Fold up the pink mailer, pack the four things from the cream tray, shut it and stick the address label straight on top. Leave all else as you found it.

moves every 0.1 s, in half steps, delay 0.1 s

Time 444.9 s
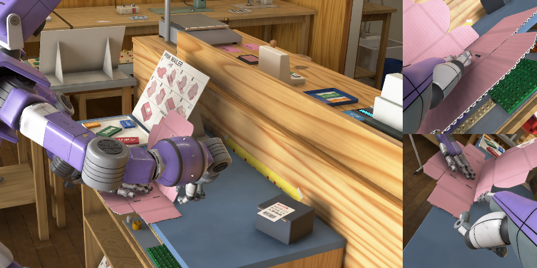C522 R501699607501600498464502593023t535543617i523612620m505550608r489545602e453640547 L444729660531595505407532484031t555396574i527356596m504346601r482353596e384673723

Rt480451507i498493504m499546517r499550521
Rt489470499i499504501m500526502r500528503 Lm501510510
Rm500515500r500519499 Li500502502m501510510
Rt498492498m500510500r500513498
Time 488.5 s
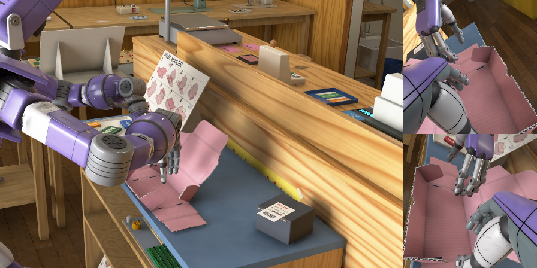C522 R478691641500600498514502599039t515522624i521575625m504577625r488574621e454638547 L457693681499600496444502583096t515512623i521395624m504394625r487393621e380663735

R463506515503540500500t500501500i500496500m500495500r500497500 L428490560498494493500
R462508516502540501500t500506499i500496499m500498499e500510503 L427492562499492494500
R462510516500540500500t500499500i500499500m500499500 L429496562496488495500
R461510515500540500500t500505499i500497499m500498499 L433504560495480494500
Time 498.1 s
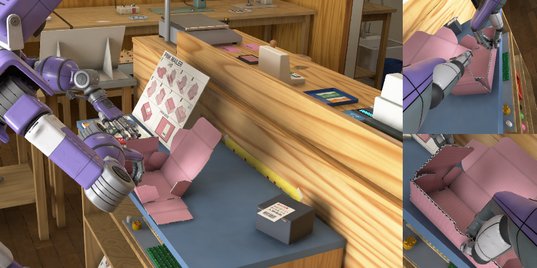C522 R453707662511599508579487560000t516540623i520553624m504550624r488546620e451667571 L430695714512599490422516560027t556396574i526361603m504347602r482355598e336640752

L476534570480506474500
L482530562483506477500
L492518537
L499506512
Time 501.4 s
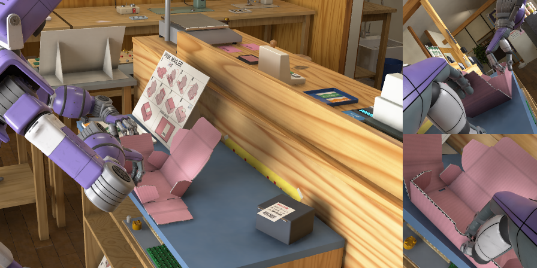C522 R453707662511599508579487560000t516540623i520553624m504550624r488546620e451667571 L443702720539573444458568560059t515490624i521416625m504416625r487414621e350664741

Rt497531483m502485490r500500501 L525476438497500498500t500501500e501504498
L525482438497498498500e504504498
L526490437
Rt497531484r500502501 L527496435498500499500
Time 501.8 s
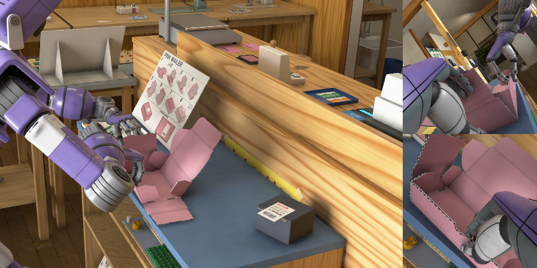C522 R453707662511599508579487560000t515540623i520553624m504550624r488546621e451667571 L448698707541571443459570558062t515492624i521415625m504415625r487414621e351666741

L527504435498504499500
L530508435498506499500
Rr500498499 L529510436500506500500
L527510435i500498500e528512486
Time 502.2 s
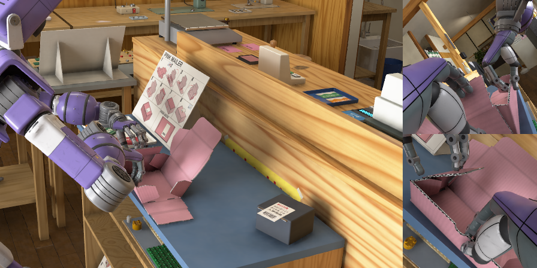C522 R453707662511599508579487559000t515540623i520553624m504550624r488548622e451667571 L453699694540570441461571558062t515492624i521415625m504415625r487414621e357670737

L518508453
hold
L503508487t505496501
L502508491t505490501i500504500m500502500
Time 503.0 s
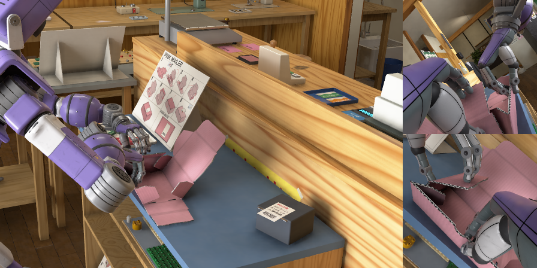C522 R453707661511599508580487559000t515539623i520553624m504549624r488546621e451667570 L453698694539571441461570560054t515487625i521418625m504417625r487419621e355668739

L464484601502496501500t500506500i500496500m500498500r500496500e469464527
L465484604505494504500i500494500e472464526
L464488601508496506500i500497500m500498500e480466522
L462492602509498507500e486464522
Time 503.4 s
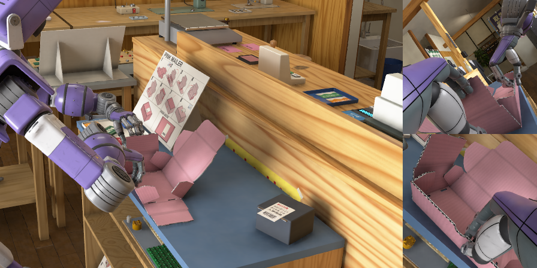C522 R453707662511599508580487559000t515539623i520553624m504549624r488546621e451667570 L446695716540573444458568560062t515491624i521414625m504415625r487415621e350661744

L473494570508500506500
L487498533
hold
hold
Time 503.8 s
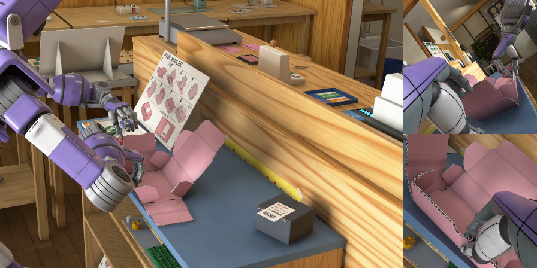C522 R453707662511599508579487559000t515539623i520553624m504549624r488546621e451666570 L441694728538577448456564563063t515492624i521414625m504415625r487414621e349657746

Lt504498500i500503500m500502500r500502500
Lt504482500i500512501m500511501r500512501
Rt498532483i499482491m502486492r500501500 Lt502479501i502508502m499508503r497508503
Lt500479501i502508502m499508503r498508502
Lt500483500i501508501m499508502r499510501
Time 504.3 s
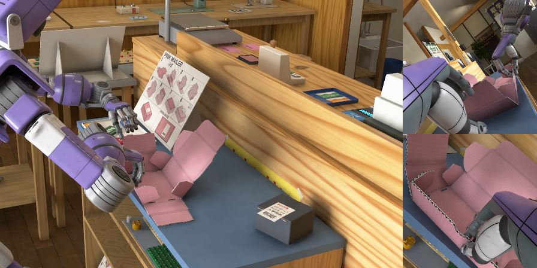C522 R453707662511599508580487559000t515539623i522553624m504549624r488546621e451666570 L441694727537577448456564563038t518475625i522423627m503423627r486423624e349657746

Ri497483492r500499499 Li500508501m500510500r501512500
Li499509500m501512499r501512499
Li499510499m501512498r502512498
Rt498533482r501498499 L502502501i499512498m501512497r501510498
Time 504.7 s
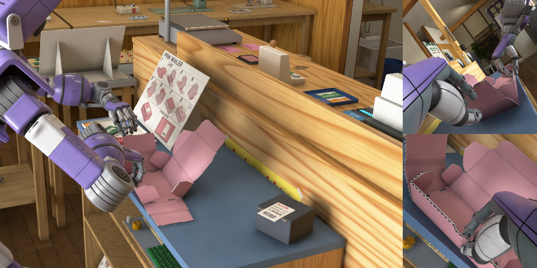C522 R453707662511599508580487559000t515538623i523553624m504549624r488546620e451666570 L441694727537577448456564563013t518462625i522433628m504435628r486436623e349657746

Li499511498
hold
hold
R499508502t498525488i498487494m502490494 L509490495513504510500m500501500
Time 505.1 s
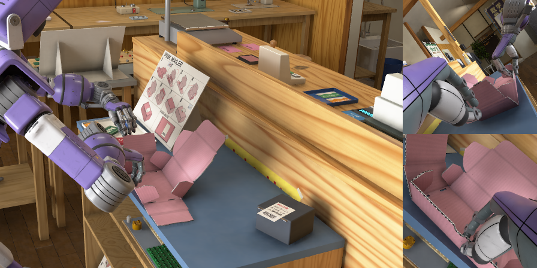C522 R453707662511599508580487559000t515538623i523553624m504549624r489545620e451666570 L441694727537577448456564563002t518461625i521445626m504445625r487445622e349657746

R499506502t499509497i499495498m501496498 L520480488525508517500
R499504502t500499500i500501500m500501500r500501500 L525472487532510520500
R500502500t499499500m501502500r500502500 L524474486534510521500
R500500500t499499500i500502500m500503500r500503500 L524472486534510521500
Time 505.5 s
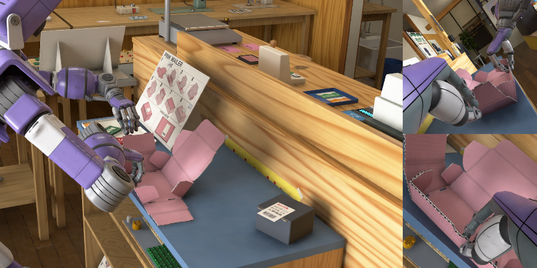C522 R453707662510599508580487559000t516536624i522554625m503549624r489545620e451667571 L444690726526588460453547575001t518461625i521445625m504446625r487445622e354651749

R502496501t499499499i500503500m500503500r500503500 L525474484533510523500
Rt499495500i500506500m500508501r500508501 L525474484533510523500
R502496501t499488500i500514500m500514501r499520502 L525476484532510520500
R500496500t499484501i499517501m501520502r499524502 L525474484532510520500
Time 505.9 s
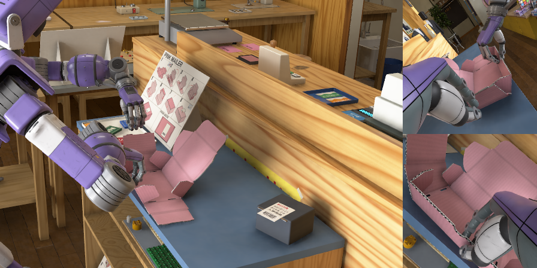C522 R453707662510599507579488560009t515533624i523559624m503555624r488551620e451666571 L449685723509598481454520586001t518461625i521446625m504446625r487445622e365646750

R500492500499500502500t500483501i499518501m501521501r499524501 L525476481531510519500
R502474501491506511500t500483500i499517500m501520500e518484522 L522482469520506513500
R504454498486512522500t500483500i499517500m500518500r500518500e529474535 L519490456
R507442478483506525500t500482500i500518500m500518500r500518500 L518496451e523496493
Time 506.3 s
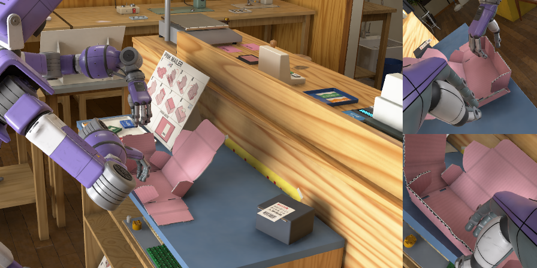C522 R453703662505600504581494558054t515512625i521581625m504581625r487578622e454663574 L453681719497600499458500591001t518461625i521446625m504446625r487445622e376642748

R510446447483496522500t500484500i500518500m500518500r500518499 L519496449
R515460415490482513500t500484499m500517500r500518500 L519496449
R517470394496470505500i500507499r500512500 L518500448
R515478383501464498500i500504499r500508500 L518504448
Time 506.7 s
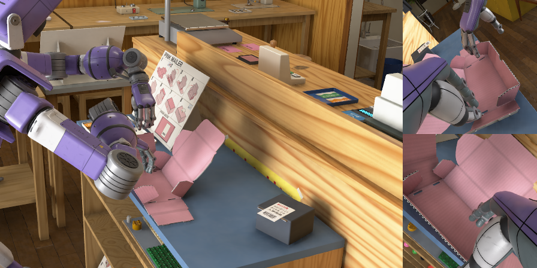C522 R455694649493600494577509563096t515491624i521602625m504603626r487603622e455653559 L457681708497600499458500591001t518461625i521446625m504446625r487445622e381643746

R517482387503464500500 L519506449
R526488401509472505500 L518510451
R534494423517482513500 L518508451
R543502455525496520500 L518510451
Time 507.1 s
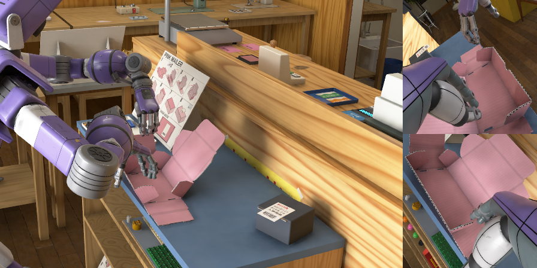C522 R459690628493600497562507579096t515488623i521606624m504606626r487607622e442635532 L460682698497600499458500591001t518461625i521446625m504446625r487445622e386644742

R545508482530508523500 L520512452
R544514499530514526500 L518518453
R544516502529514525500 L518522453e525506481
R542516505529514525500 L515526458
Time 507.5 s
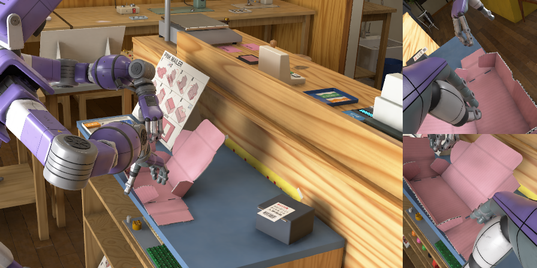C522 R467692625477596518564501576096t515488623i521606624m504606626r487607622e438631528 L464685688497600499458500591001t518461625i521446625m504446625r487445622e391646738

R540516503529514525500 L514532463
R540516503529514525500 L510540467
R542516505529514525500 L511544473
R541516506529514525500 L508548481
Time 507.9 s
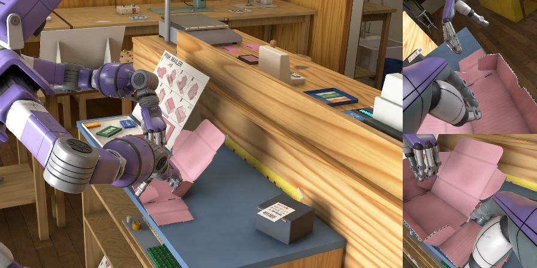C522 R476695626464584540572498570096t515488623i521606624m504606626r487607622e439635530 L467692680497600499458500591001t518461625i521446625m504446625r487445622e395650734

R539516505529514525500 L504550488
R538518504529514525500 L502552494
R538518504529514525500 L501554498
R538518507529512525500e506548525 L501552498
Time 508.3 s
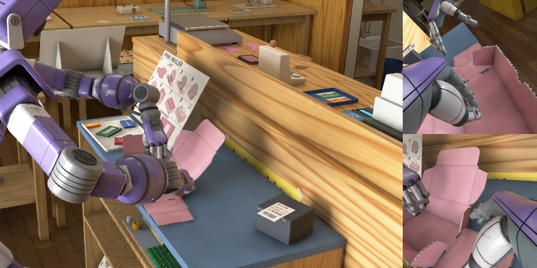C522 R484697628455566559578498562096t515488623i521606624m504606626r487607622e439644533 L468702678497600499458500591001t518461625i521446625m504446625r487445622e395655731

R535516507527512524500e502552527 L500550500
R522508504516508515500 L500532500
R507504501
hold
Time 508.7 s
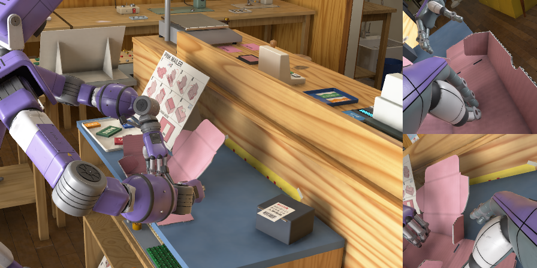C522 R489699629451550571582500557096t515488623i521606624m504606626r487607622e440651537 L468711678497600499458500591001t518461625i521446625m504446625r487445622e394658729

R499500502500500500500
R500500500
Rt500497499i500505498m500502499 L500500500
Rt499489495i500513493m500509495r500504497
Rt499482489i499519488m500515490r500511493
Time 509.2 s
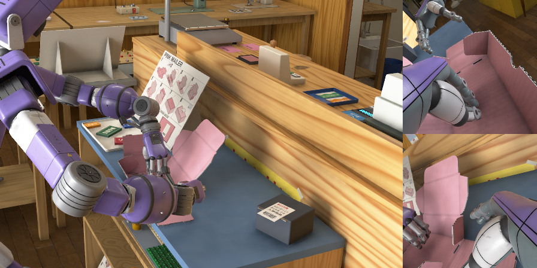C522 R489699629451550571583500556096t515486622i521608623m504607625r487607622e440651537 L468711678497600499458500591001t518461625i521446625m504446625r487445622e394658729

Rt503480486i499518487m500516489r500520487
Rt503486488i500513488m500515488r501515489
Rt502493493m500510491
Rt497498497m500506495r500506494
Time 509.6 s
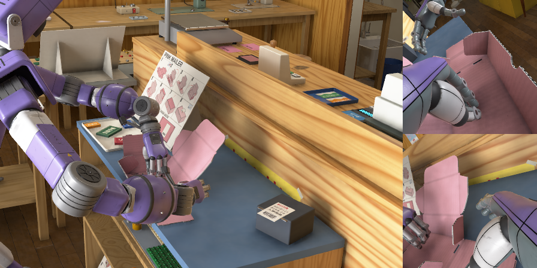C522 R489699629451550571583500556096t517465608i521628609m504626611r488625609e440651537 L468711678497600499458500591001t518461625i521446625m504446625r487445622e394658729

Rt498499499
R500502503502500501500 L500502500
R511514516509502507500 L497512500
R520528530519504512500e500564546 L497522500
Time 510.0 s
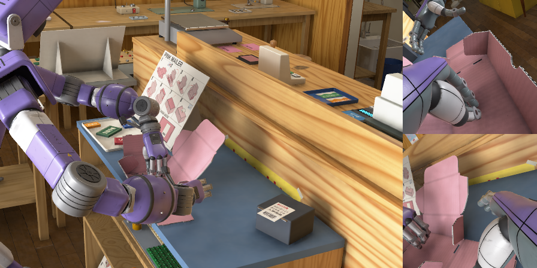C522 R490700630451549572583500556096t515464607i521630607m504630608r488630604e440653539 L468711678497600499458500591001t518461625i521446625m504446625r487445622e394658729

R525538537523504516500e497582563 L496528502
R521538539523504516500e494578566 L496526502500498500500
R503530545515502509500e490562555 L494520501
R485522555e487542536
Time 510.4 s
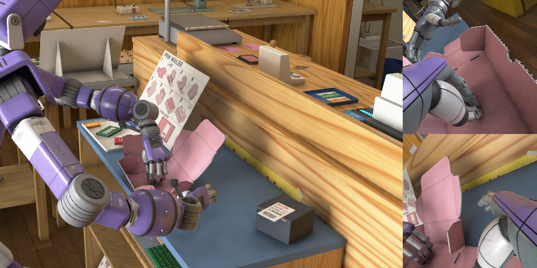C522 R494706638449532580584500554096t515463607i521630607m504630608r488631604e439668552 L468714678498600498457500590000t519461625i521446625m504446625r487445622e393659729

R479514557500502500500e491524521 Lt501501500
R474512556e496516515 Lt502502500
R467506545 Lt502503500
R458502531 Lt503503500
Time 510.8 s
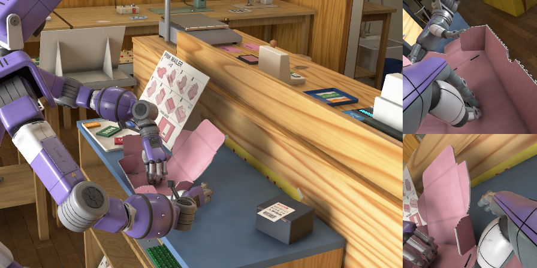C522 R488709649449531580584500554096t515463607i521630607m504630608r488631604e438672555 L467714678497600499457500590000t518461624i521446625m504446625r487445622e393660729

R448500508500502500500 Lm499499501
R445502490500504500500 Lt504502501m499498502
R447500487500512500500 Li501498500m499497502
R455500496500520500500
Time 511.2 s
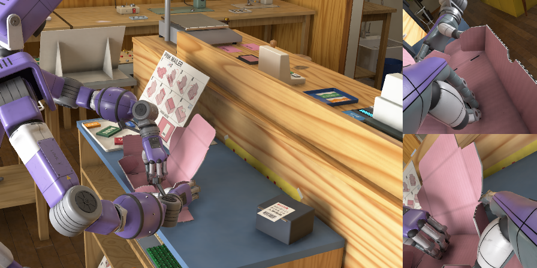C522 R478709650451531581586500552096t515463607i521631607m504630608r488631604e431672548 L468714678498600498457500590000t518462624i521447625m504447625r487445622e393660729

R477498510502526501500 Lt501498501i500499501m501498501
R499498517502526501500 Li499500500m501497501
R506498515502516501500i499497502 Lt501498501i499501500m501496501
R504500508500506500500t500501500i500498501 Lm501496501
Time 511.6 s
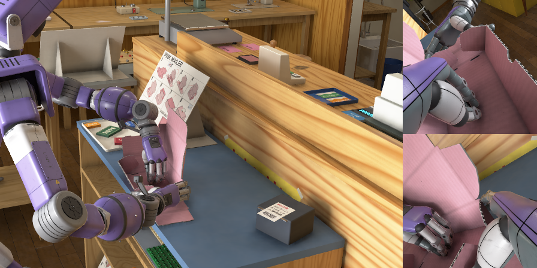C522 R475708652465531589593500536096t514463606i521630607m504630608r488631604e426673544 L467714678498600499457500590000t518461625i521445625m504445625r487445622e393659729

Lt502500500m500497501
R499500507500502500500i500499500 Lt502500499m499500500
Rt501501501
Rt494503504i502495506m500495507r498495506 Lt500501499m499504500
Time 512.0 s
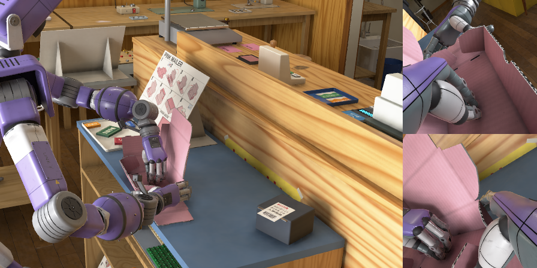C522 R475708652466531589593500536096t514463605i521629607m504630608r488631604e427672544 L467714678497600499457500590001t518461625i521446625m504444625r487445622e393659729

Rt487510509i503495506 Lt501501499m499505500
Rt488510508m500495507r499495506 Lm500505500
Rt495506504i501496503m500495506r500495506 Lt502498500i501499500
R501502506t502501501i500496503m500494506r500495506 Lt502497501m501499501
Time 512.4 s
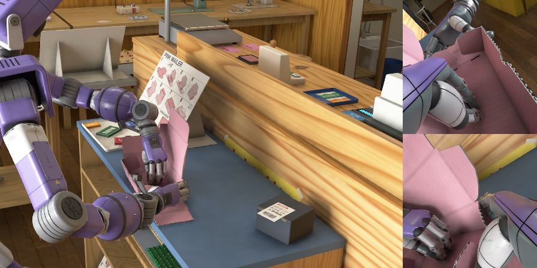C522 R475708652466531589594500535096t502470612i523628610m504625616r486625611e426672544 L468714678498600499457500590000t518463624i521447625m504449625r487445622e393660729

Rt501501502i498495503m500493506r501493506 Lt502495501i501498501m501495501
Rm500492505r501492505 Lt500499500i499500500m500495500
Li499501500m500493500
R498502506t500503502m500492504r500494503 Lt500501499m499497500
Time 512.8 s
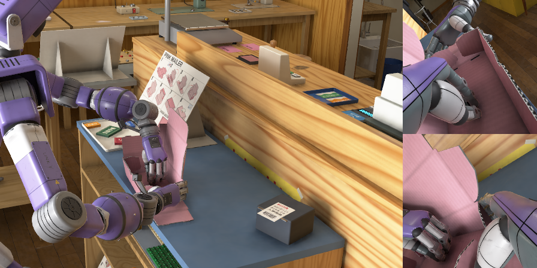C522 R476708652467531589594500535096t503476616i521625612m504619622r486619617e426673544 L467714678497600499457500590000t518461625i521445626m504445625r487445622e393659729

Rt497505501i501498501m501489504r500492503 Lt501502500i500501500m500500501
Rt495506501i501497502m501486505r501489504 Lm500504500
Rm501485504r501488504 Lt502500501i501500500m500505501
Rt496506501m501486503r501489504 Lt502499501i501499500m500506501
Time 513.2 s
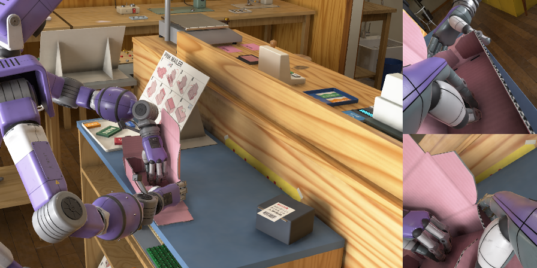C522 R476708652467531589594500535096t501478617i522622614m504614625r487615619e426673544 L468714678498600499457500590002t518463624i521447625m504445625r487445622e393660729

Rt498507503m501488502 Lt502498501i501498500
L496512502t502497500i500499500m500501501
L495476504
L498434503501500498500t499499498m500492500e500468523
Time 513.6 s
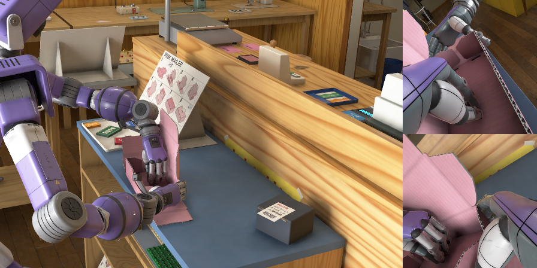C522 R476708652468531589594500534096t501478617i522621615m505611625r487611620e426673544 L467714678497600499457500590000t520461625i522445625m504450626r487445622e393659730

Rm498507498r499507497 L499398507502500494500t498500499m500492500e500452530
Rm497512496r498511495 L494390511t498501500m500496499e497450530
Rt497508503m496515494r497514493 L485400529500500497500m500501499e486456535
Rt495507501m497510495r498510495 L476416550497500498500
